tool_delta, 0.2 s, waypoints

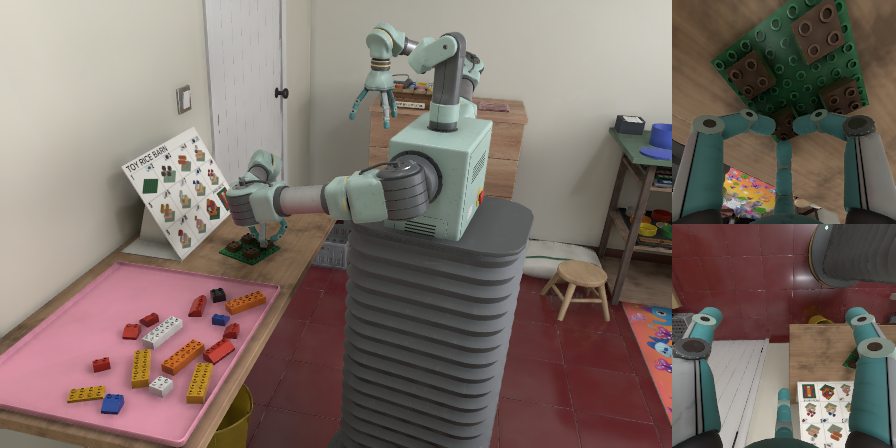R 143 446 1750, 0 100 0, -70 0 -71, 142, tips 0 -82 147, 71 41 147, -71 41 147. L -183 752 1465, 0 100 0, -84 0 55, 23, tips 0 20 132, 17 -9 131, -17 -10 131. Base. Camera 777, 1 42 91, 100 -3 0

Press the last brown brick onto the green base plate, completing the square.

R499500500500500500500 L500500499500500500502t500502500i501499500m499499500 B500500500
